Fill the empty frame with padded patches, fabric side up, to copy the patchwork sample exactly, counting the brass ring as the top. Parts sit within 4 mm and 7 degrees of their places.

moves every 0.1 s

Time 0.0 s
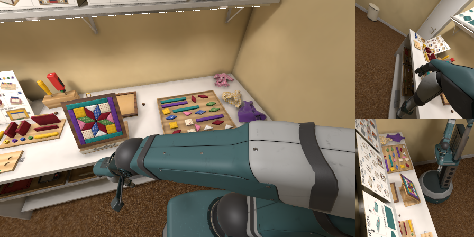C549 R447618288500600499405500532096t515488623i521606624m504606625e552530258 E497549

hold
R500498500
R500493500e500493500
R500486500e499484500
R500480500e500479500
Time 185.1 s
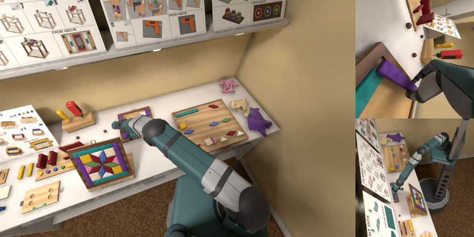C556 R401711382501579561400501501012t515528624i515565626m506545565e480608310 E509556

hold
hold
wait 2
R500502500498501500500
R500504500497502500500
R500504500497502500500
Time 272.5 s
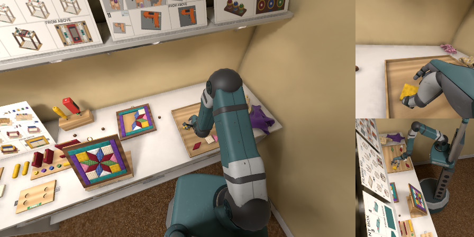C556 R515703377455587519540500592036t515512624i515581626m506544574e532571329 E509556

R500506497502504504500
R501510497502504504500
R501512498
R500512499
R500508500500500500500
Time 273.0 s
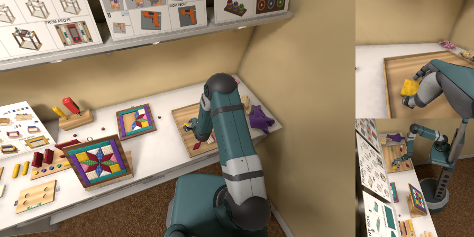C556 R515708376451584524544500590036t515512624i515581626m506544574e532577332 E509556

R500503500
hold
Rt500505500i500495500
hold
Rt500505500i500495500
Rt500504500i500495500
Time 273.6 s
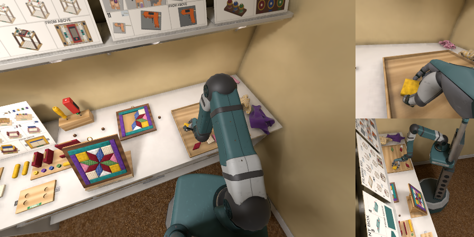C556 R515709376451584524544500590030t515515624i515577626m506544574e532578332 E509556

Rt500501500i500497500
Rt501505499i501494499m500500498
Rt500506499i501494499m500500497
Rt500508499i501493499m500500497
Rm500500497
Rm500500497
Rm500500497
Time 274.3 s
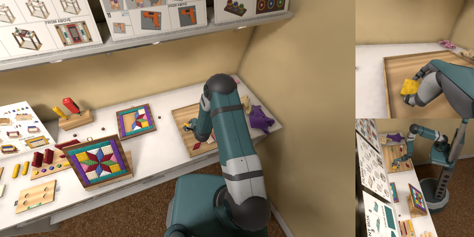C556 R515709376451584524544500590028t515516624i515575625m506544569e532578332 E509556

R500499500
R500492500m500500497
R499485500
R496478501500499500500
R490474502500498500500m500501498
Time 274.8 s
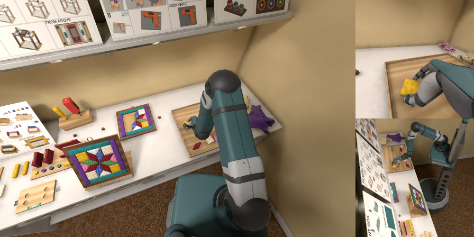C556 R514701377451584523543500590028t515516624i515575625m506544566e532572329 E509556

R476476505500495500500
R462481508500492499500
R453489510499490499500
R449495510499489499500
R447498511500489499500
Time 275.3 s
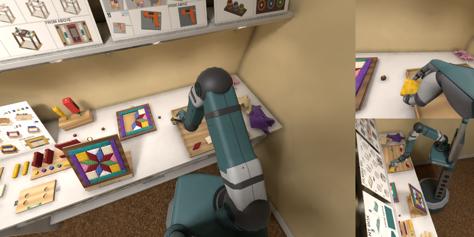C556 R492694381449585514527500596029t515516624i515575625m506545564e523566323 E509556

R447499510500490500500
R447499510500491500500
R446499510500491500500
R447500510500491499500
R447499510500491499500
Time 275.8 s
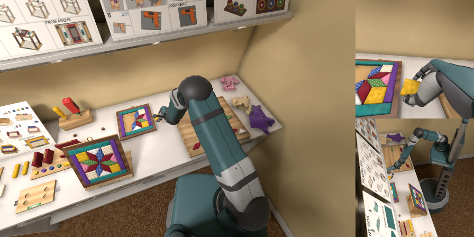C556 R464694387449586505510500599029t515516624i515575625m506545564e510571321 E509556

R447499510500492500500
R447499510500493500500
R448500510500493500500
R448500510500493499500
R448499510501493499500
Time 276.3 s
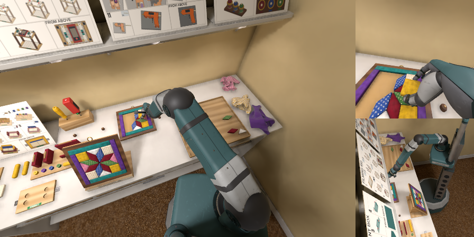C556 R435694393450587497496501600029t515516624i515575625m506545564e499581320 E509556

R449499510501494500500
R452501510501495500500
R456503509500495500500
R462506508500496500500
R468509506501497500500t501507499
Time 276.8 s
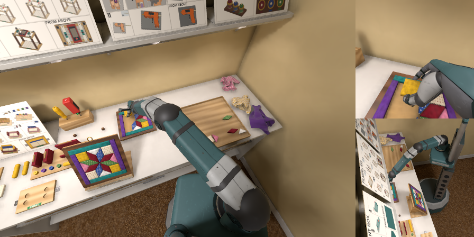C556 R410696397452587493487501599029t515516624i515575625m506545564e490598319 E509556

R478513505501497500500
R486516504
R493515502
R498512501
hold
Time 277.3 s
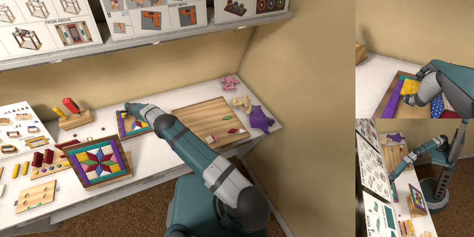C556 R405703398452587492484501599029t516517624i515575625m506545564e488613318 E509556

R501502500
hold
hold
R501500500
R501501501
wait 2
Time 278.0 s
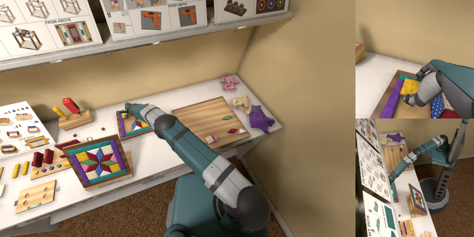C556 R405704399452587492485500599029t516517624i515575625m506545564e488614319 E509556

hold
R500499499500499499500
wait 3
Rt500504500i500497500
Rt500499500i500499500
Rt500498500i500502500
Rt500496500i500504500
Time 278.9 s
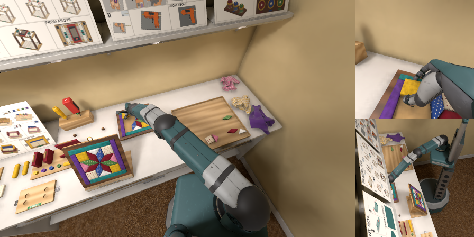C556 R405704399453588492484500599031t515515624i515577626m506545564e488613318 E509556

Ri500504500
Ri500503500m500499502
Ri500502500m500499505
Rm500499507
Rm500500506
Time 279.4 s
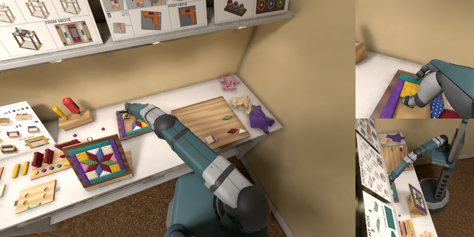C556 R405704399453588492484500599035t515512624i515581626m506543569e488613318 E509556

Rm500500505
hold
hold
R503492500t500505500i500495500
R506485499
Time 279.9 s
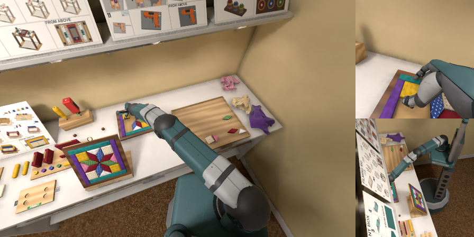C556 R405702398453588492484500599034t515513624i515580626m506543574e488612318 E509556

R515482497500500499500t500505500i500495500
R525483496500500497500t500501500i500498500
R536486494500500496500t500504499i500494499m500500499
R544491492501500496500t500502500i500499500m500500501
R550496492501501495500t500503500i500496500m499500500
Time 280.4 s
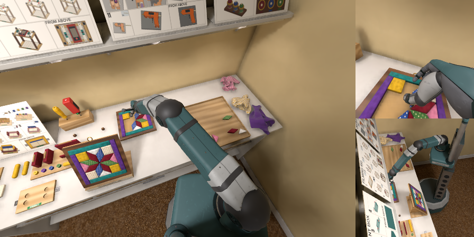C556 R421695396457590494485499599024t516519624i515573625m506543574e493591319 E509556

R553499491500501495500t499500500i500502500m500500501
R554500491500501494500
R554500491500501494500
R555500491500502495500
R554500492500502495500
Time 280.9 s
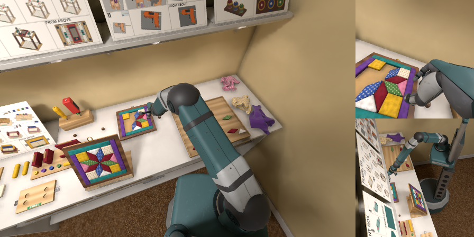C556 R450694391465594496487499599025t515519624i515575625m506543574e504576320 E509556

R554500492500502494500
R555501492500502494500
R555500492500503495500
R554500492500503495500
R554500492500503494500
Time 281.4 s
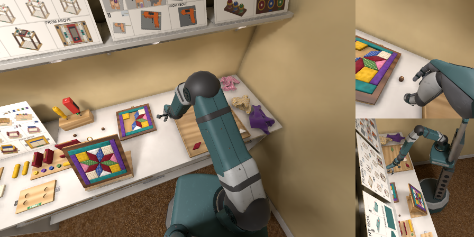C556 R480694386474596498492500600025t515519624i515575625m506543575e516566321 E509556

R555500492500503494500
R555500492500504495500
R555501492500504495500
R555500492500504495500
R555500492499505495500
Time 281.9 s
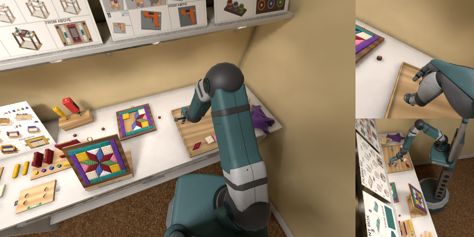C556 R509694381483598500499500600025t515519624i515575625m506543575e529561321 E509556

R555500492499505495500
R556501492500505494500
R556500492500505494500
R556500492499505495500
R557500491499506495500
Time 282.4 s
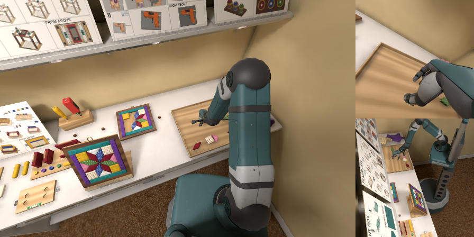C556 R538694376492600501509500600025t515519624i515575625m506543575e544558321 E509556

R556500491499506495500
R556500492499506495500
R556500492499506495500
R557500491499506495500
R555500491499506495500
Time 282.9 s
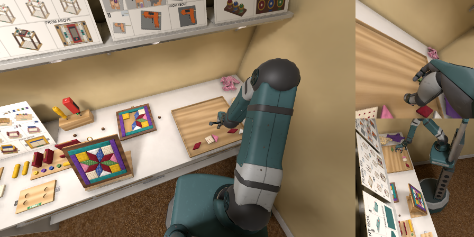C556 R568694371501600499521501598025t515519624i515575625m506543575e559557318 E509556

R551502492499505495500
R546505493499505495500
R539509494500504496500
R532512495500503497500
R522514496499502498500
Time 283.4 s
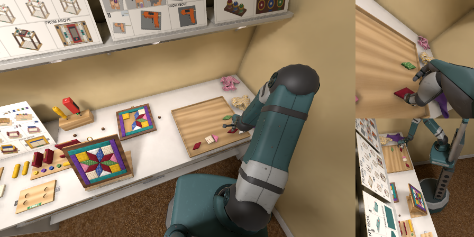C556 R590698368508600498529500596025t515519624i515575625m506543575e571561318 E509556

R512515497
R506510499
hold
hold
R500500499
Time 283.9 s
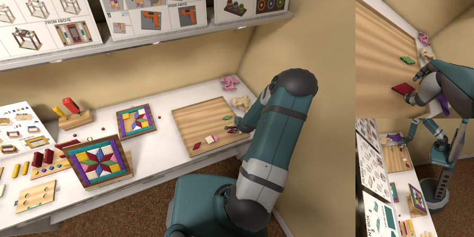C556 R593702367509600497530500596025t515519624i515575625m506543575e574564319 E509556

R500501499
R499507500
R498512500
R499513500
R500512500
